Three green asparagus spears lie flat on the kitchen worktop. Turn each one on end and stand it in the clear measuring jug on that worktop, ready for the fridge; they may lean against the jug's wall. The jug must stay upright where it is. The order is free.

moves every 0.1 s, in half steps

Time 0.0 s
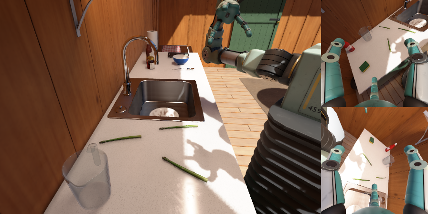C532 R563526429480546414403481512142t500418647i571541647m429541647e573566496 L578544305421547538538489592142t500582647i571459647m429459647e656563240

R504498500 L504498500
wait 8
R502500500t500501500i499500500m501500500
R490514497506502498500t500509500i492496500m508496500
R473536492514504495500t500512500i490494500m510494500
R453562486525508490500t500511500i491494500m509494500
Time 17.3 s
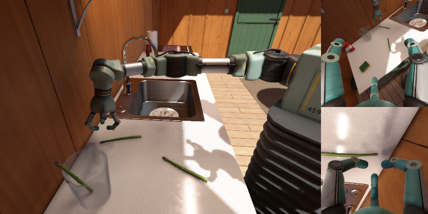C532 R442614394484599499404484522034t500475632i522513632m479512633e517558424 L578544305421547538538489592142t500582647i571459647m429459647e655563240

R506498502
hold
hold
R504522500t500501500
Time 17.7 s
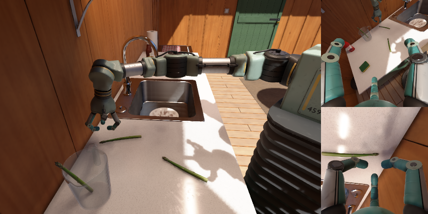C532 R442614394484599499404485522034t500475632i522513632m479512633e517558424 L579544305421547538538489592142t500582647i571459647m429459647e655563240

R504548500t500503499i497498499m503498498
R506572500t500502500i498499500m501499500
R506576500t500502499i498499499m502499499
R506566502t500503499i497498498m504498498
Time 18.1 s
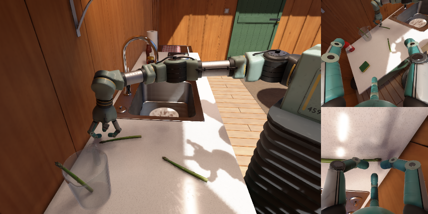C532 R442625394484599499404485522030t500478632i520512632m480511632e517564423 L578544305421547538538489592142t500582647i571459647m429459647e655563240

R504550502t500499501i500500501m500500501
R504530502
R504518500t500502501i498499502m502499502
R506510500t500505500i496498500m504498500
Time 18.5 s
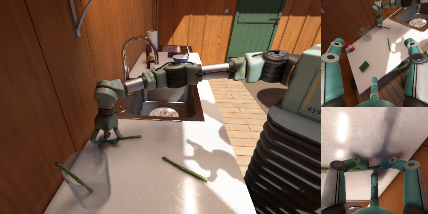C532 R442633394484599499404485522028t500478633i519511633m481511633e517568421 L578544305421547538538489592142t500582647i571459647m429459647e655563240

R504504500i496497500
R504502500t500504500i495497500m505497500
Rt500503500i496497500
R506500500t500503500i495498500m504497500
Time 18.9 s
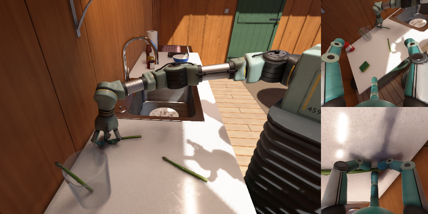C532 R442634394484599499404485522016t500484632i514508633m486508633e517569421 L579544305421547538538489592142t500582647i571459647m429459647e655563240

Rt500503501i495497500m505497500
Rt500503501i495498500m500500499
Rt500504500i495497499m500500499
Rt500505500i495497499
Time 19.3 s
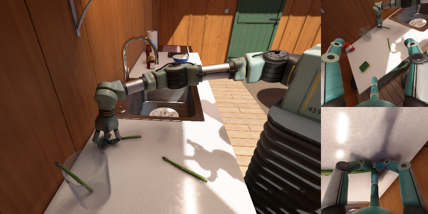C532 R443634394484599499404485522010t500487633i509505633m487508633e517569421 L579544305421547538538489592142t500582647i571459647m429459647e655563240

Rt500505500i495497499
Rt500504500i495498499
Rt500505500m501499499
R504492502t500505500i497499499
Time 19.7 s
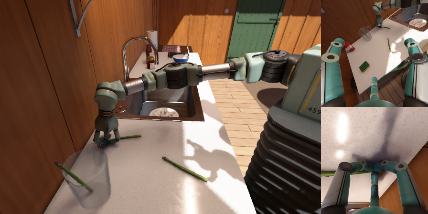C532 R443634394484599499404485522006t500491633i506503633m486509633e517569421 L579544305421547538538489592142t500582647i571459647m429459647e655563240

R504484504t500501499i498499498m502498498
R502472502t500502497i495497496m505496497
R504464502i494496495m506496496
R504454500m506496497
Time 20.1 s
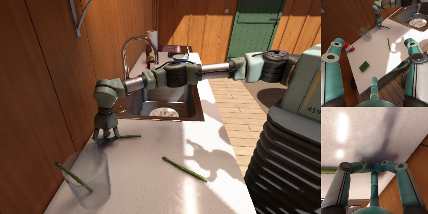C532 R442631394484599499404485522005t500492633i506503633m486508633e517567422 L578544305421547538538489592142t500582647i571459647m429459647e655563240

R506448500i495498497m505497498
R504440500
R506442502
R506456500
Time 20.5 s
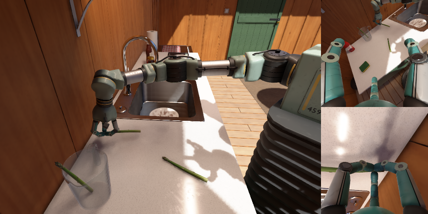C532 R442623394484599499404485522005t500491633i506502633m486508633e517562424 L579544305421547538538489592142t500582647i571459647m429459647e655563240

hold
R504492500
hold
hold
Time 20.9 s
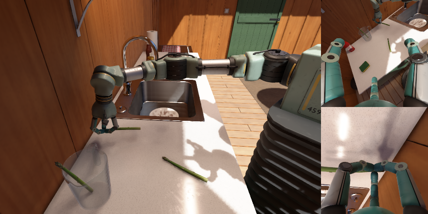C532 R442619394484599499404485522005t500491633i506502633m486508633e517560424 L578544305421547538538489592142t500582647i571459647m429459647e655563240

R506474496499502508500e501500512
R507448489499506516500e504494530
R506420477498508526500
R503402462497510534500
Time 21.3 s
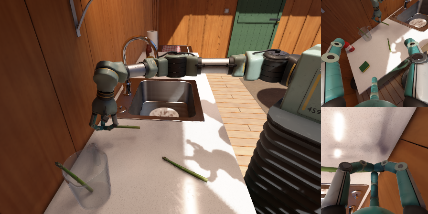C532 R442612393476597499406477525005t500491633i506502633m486508633e518559429 L578544305421547538538489592142t500582647i571459647m429459647e655563240

R502394446495510539500
R501396434495510540500e500468500
R500402428495510539500e499468486
R498406422495510540500e496464472
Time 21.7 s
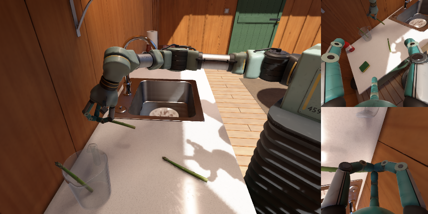C532 R441596383456590499415458531005t500491633i506502633m486508633e518553432 L579544305421547538538489592142t500582647i571459647m429459647e656562240

R498410420495510540500e495458462
R498410418495510540500e497448456
R498410416495510540500e498438446
R500416416495510539500e499436434
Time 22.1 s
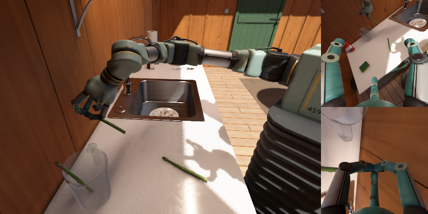C532 R439577367432573501432437538005t500491633i506502633m486508633e518544425 L578544305421547538538489592142t500582647i571459647m429459647e655562240

R499418412495510539500e504436425
R497418410495510540500e510434417
R495422408495510540500e515434405
R495428410495510540500e518442396
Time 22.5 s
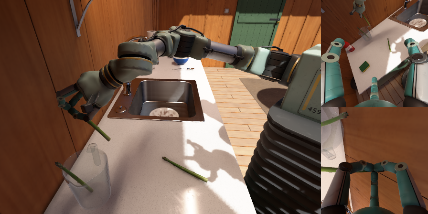C532 R437563350416554504452424544005t500491633i506502633m486508633e519532412 L579544305421547538538489592142t500582647i571459647m429459647e655563240

R498446422494510533500e519460402
R499464440496506524500e516478421
R502482468497504514500e510492449
R501492490
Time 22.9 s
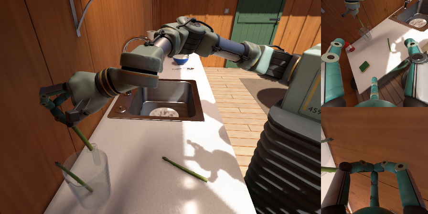C532 R436555338408540507468418547005t500491633i506502633m486508633e522525398 L579544305421547538538489592142t500582647i571459647m429459647e655562240

R502496502
hold
hold
hold
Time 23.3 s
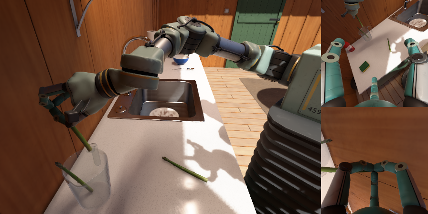C532 R436555338408539507469418548005t500491633i506502633m486508633e522525398 L579544305421547538538489592142t500582647i571459647m429459647e655562240

hold
R502524500
R502552500500500498500
R502582500
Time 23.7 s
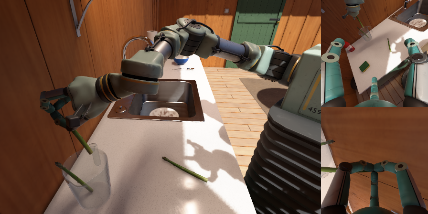C532 R436559338408539507468418548005t500491633i506502633m486508633e521527397 L579544305421547538538489592142t500582647i571459647m429459647e655562240

R502594498500500496500
R502602498
R502602498500500496500
R502596498
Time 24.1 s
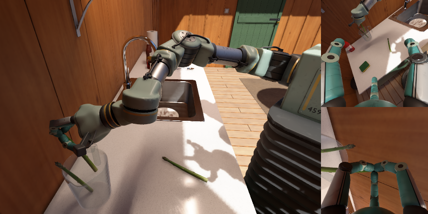C532 R436578337409541507467419548005t500491633i506502633m486508633e519536396 L579544305421547538538489592142t500582647i571459647m429459647e655562240

R502584498
R504566500
R504552502
R504536502e501522484
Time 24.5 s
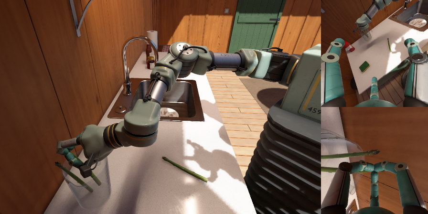C532 R436591337410542507466419548005t500491633i506502633m486508633e518544394 L579544305421547538538489592142t500582647i571459647m429459647e655562240

R502526500e503516484
R502510500e503508486
hold
R504496502
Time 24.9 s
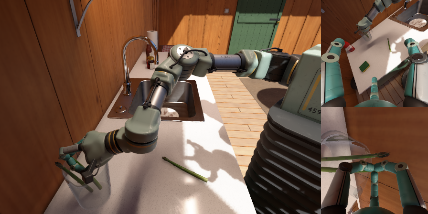C532 R435595337410542507466419548005t500491633i506502633m486508633e518545393 L579544305421547538538489592142t500582647i571459647m429459647e655563240

hold
hold
hold
hold
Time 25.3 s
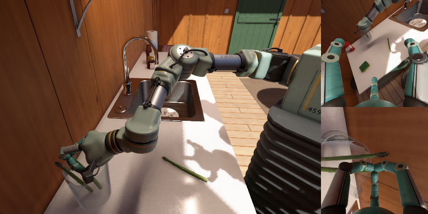C532 R436595337410542507466419548005t500491633i506502633m486508633e518545393 L579544305421547538538489592142t500582647i571459647m429459647e655562240

hold
R502496504
hold
hold
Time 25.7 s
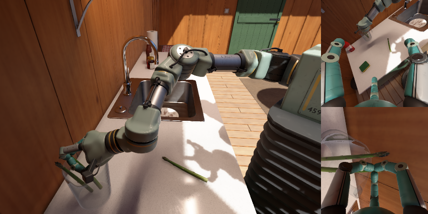C532 R436595337410542507466419548005t500491633i506502633m486508633e518545393 L579544305421547538538489592142t500582647i571459647m429459647e655562240

hold
hold
Rt500500499i499500498m503499498
Rt500494500i505504499m500500499
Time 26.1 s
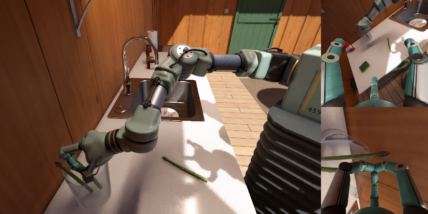C532 R436595337410542507466419548005t500491633i506502633m486508633e518545393 L579544305421547538538489592142t500582647i571459647m429459647e655563240

Rt500491500i509507499m498501499
Rt500491500i510507500m498501500
hold
Rt500498500i503502500
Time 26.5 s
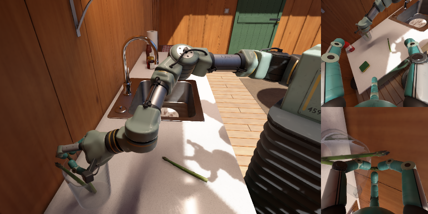C532 R436595337410542507466419548020t500481633i515509633m484509632e518545393 L579544305421547538538489592142t500582647i571459647m429459647e655563240

hold
R504496500t500499500i501500500m498501500
R508490501
R516480501t500496500i503502500m496502500
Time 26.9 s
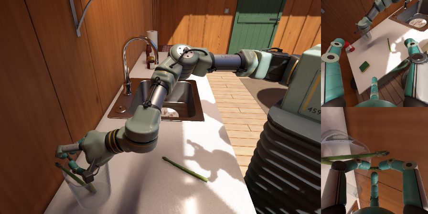C532 R436595337410542507466419548023t500480633i517509633m483510632e518545393 L579544305421547538538489592142t500582647i571459647m429459647e655563240

R526464502t500495500i505503500m495503500
R538452499
R548436498
R554432498t500499500
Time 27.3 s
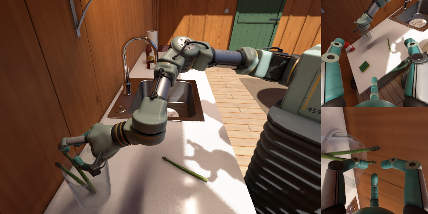C532 R442587337409542507466419548033t500476632i521512633m478512632e519538395 L579544305421547538538489592142t500582647i571459647m429459647e655563240

R540448499
hold
hold
hold
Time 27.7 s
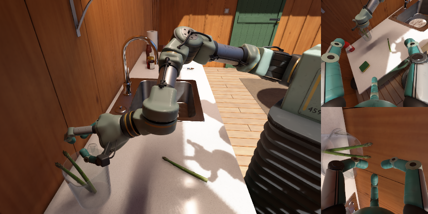C532 R447581336409542507466419548034t500475633i522512633m478512632e520533396 L579544305421547538538489592142t500582647i571459647m429459647e655563240

hold
hold
R519500511497502492500
R536504519493506485500
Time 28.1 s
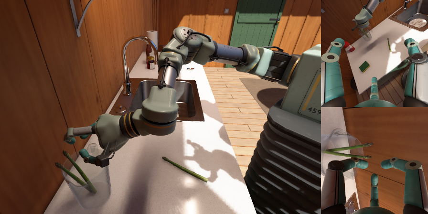C532 R447582337410543507465420548034t500475633i522512633m478512632e520532397 L579544305421547538538489592142t500582647i571459647m429459647e655563240

R556512530488512475500
R571518535486516469500
R579520538483518465500
R581522540483518463500
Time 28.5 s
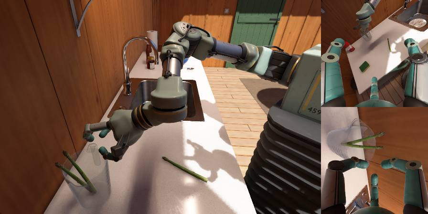C532 R457585341418556509458429557034t500475633i522512633m478512632e520529403 L579544305421547538538489592142t500582647i571459647m429459647e655563240

R581524542483518463500
R579526540483518463500
R579528542483520461500
R577528542483520461500
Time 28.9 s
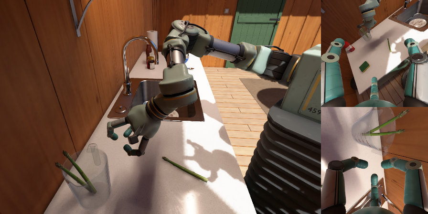C532 R474591349437577510450449570034t500475633i522512633m478512632e520529412 L579544305421547538538489592142t500582647i571459647m429459647e655563240

R579528540483520461500
R579532540483518463500
R577534540483518463500
R575536540483518463500
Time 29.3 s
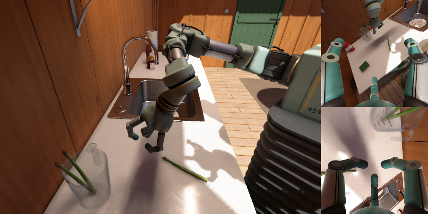C532 R488598356457590507449470581034t500475633i522512633m478512632e519533422 L579544305421547538538489592142t500582647i571459647m429459647e655563240

R573536540483518463500
R573542538483518463500
R571548537483518463500
R565552533483518463500
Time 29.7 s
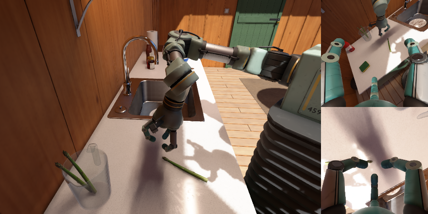C532 R502606363479598500455490589034t500475633i522512633m478512632e519541433 L579544305421547538538489592142t500582647i571459647m429459647e655563240

R546550527486514469500
R527542516490512477500
R513524507495506486500
R506510502
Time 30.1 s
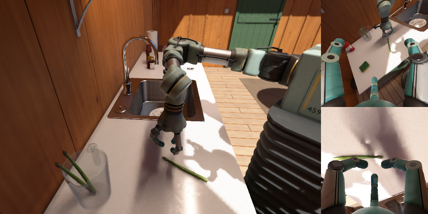C532 R509614366495600494461503592034t500475633i522512633m478512632e520548439 L578544305421547538538489592142t500582647i571459647m429459647e655563240

hold
hold
R504496502
R504500502t500501500
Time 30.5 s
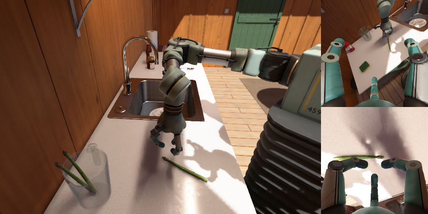C532 R509615366496600494461504592034t500475633i522512633m478512632e520548439 L579544305421547538538489592142t500582647i571459647m429459647e655563240

R502522502t500503499i497498499m503498499
R502548500t500502500i498499500m502499500
R502570500t500502499i497498499m503499499
R504576500t500499500i500500501m500500501
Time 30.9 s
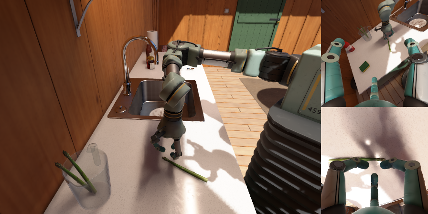C532 R509622366496600494461504592029t500477632i520511632m480511632e520551439 L579544305421547538538489592142t500582647i571459647m429459647e655563240

R504566500
R504550500t500499501
R502532502
R502520502t500504501i496498500m504498500
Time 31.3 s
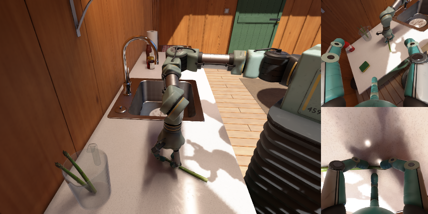C532 R509633366496600494461504592030t500477633i520511633m480512633e520556438 L578544305421547538538489592142t500582647i571459647m429459647e655563240

R502510500t500505500i495497500m505497500
R502506500t500505500
Rt500504500i495497500m505497500
Rt500503500i495497500m505497500
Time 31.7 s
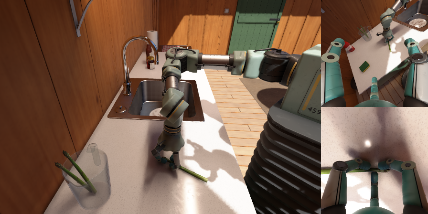C532 R509635366496600494461504592019t500482633i515508633m485509633e520557437 L579544305421547538538489592142t500582647i571459647m429459647e655563240

Rt500504500i495497500
Rt500504500i494497499m500500499
Rt500505500i494497499
Rt500505500i494497499
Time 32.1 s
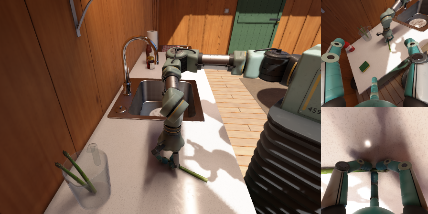C532 R509634366496600494461504592013t500486633i511506634m485508633e520557437 L579544305421547538538489592142t500582647i571459647m429459647e655563240

Rt500505499i494498499
Rt500505499i494498499m501500500
Rt500505499
R504498502t500505500
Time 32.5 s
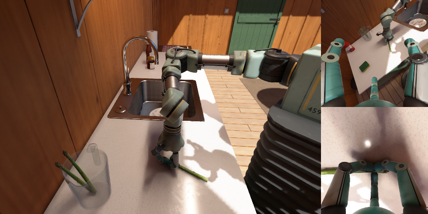C532 R509634366496600494461504592008t500491633i507503634m483509633e520557437 L579544305421547538538489592142t500582647i571459647m429459647e655563240

R504492502t500501499i497500498m502499499
R504484502t500502498i495498496m505497497
R502474502t500503497i493497495m506496496
R502464500
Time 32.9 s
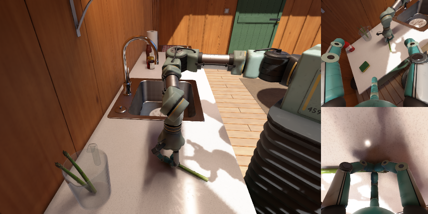C532 R509632366496600494461504592006t500492633i506503633m484509633e520556438 L578544305421547538538489592142t500582647i571459647m429459647e655563240

R502456500i494497496m506497497
R504450500
R504444500
R502442500
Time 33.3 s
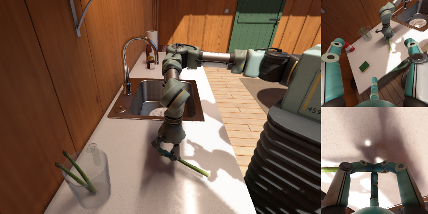C532 R509624366496600494461504592006t500492633i506503633m484509633e520553439 L579544305421547538538489592142t500582647i571459647m429459647e655563240

R502456502
Rm505498497
Rt500502498i495498497m504498498
R502498500
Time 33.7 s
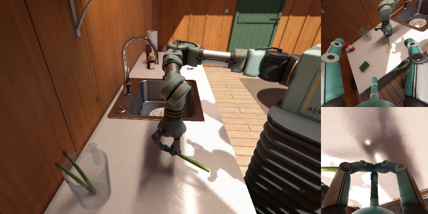C532 R509619366496600494461504592006t500492633i506503633m484509633e520550439 L579544305421547538538489592142t500582647i571459647m429459647e655563240

hold
hold
hold
hold
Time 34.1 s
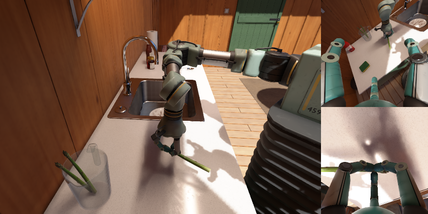C532 R509619366496600494461504592006t500491633i506503633m484508633e520551439 L578544305421547538538489592142t500582647i571459647m429459647e655563240

R502498498
Rt500503498
hold
Ri495498496
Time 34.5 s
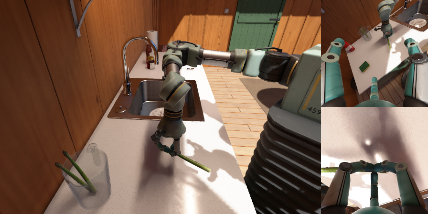C532 R509619366496600494461504592006t500491633i506503633m484509633e520551439 L579544305421547538538489592142t500582647i571459647m429459647e655563240

Rm505498497
hold
R502484500502500504500
R498462498505500510500
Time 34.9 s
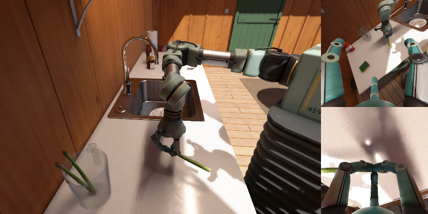C532 R509619366495600495461503592006t500491633i506503633m484509633e520550439 L579544305421547538538489592142t500582647i571459647m429459647e655563240

R485436493512498519500
R467412487516496529500
R450400478521496535500
R438400475523496536500
